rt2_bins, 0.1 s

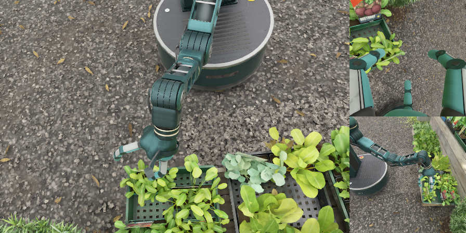R 651 -334 435, 3 -62 -78, -83 -45 33, 105, tips 0 -65 153, 51 30 153, -51 30 153. Camera 875 -201 1143, -42 -2 -91, 12 99 -8

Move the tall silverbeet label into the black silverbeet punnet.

0 135 124 123 130 130 125 106 128 130 128 126 127 128 130 127 128
